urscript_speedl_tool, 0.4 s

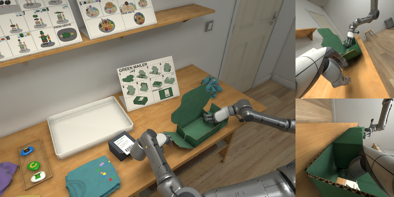R 364 930 959, -54 58 61, -75 -1 -66, 0, tips 17 41 133, 25 55 135, 6 54 135, -11 54 131. L 82 896 701, 25 92 29, -60 38 -71, 36, tips 14 -24 134, 25 -77 135, 7 -77 135, -11 -77 132. Base. Camera 1780, -1 62 78, 100 2 0

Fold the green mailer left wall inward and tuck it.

speedl(in_tool([0.000, 0.000, 0.001, 0.00, 0.00, 0.00]), a=5) # right
rq_move(255) # right
set_thumb([0.000, -0.002, 0.000]) # right
set_index([0.000, 0.000, 0.000]) # right
set_middle([0.000, 0.000, 0.000]) # right
set_ring([0.000, 0.000, 0.000]) # right
speedl(in_tool([0.023, -0.148, -0.039, 0.35, 0.08, 0.13]), a=5) # left
rq_move(165) # left
set_thumb([0.000, 0.000, 0.000]) # left
set_index([0.000, 0.000, 0.000]) # left
set_middle([0.000, 0.000, 0.000]) # left
set_ring([0.000, 0.000, 0.000]) # left
set_base([0.000, 0.000, 0.000])
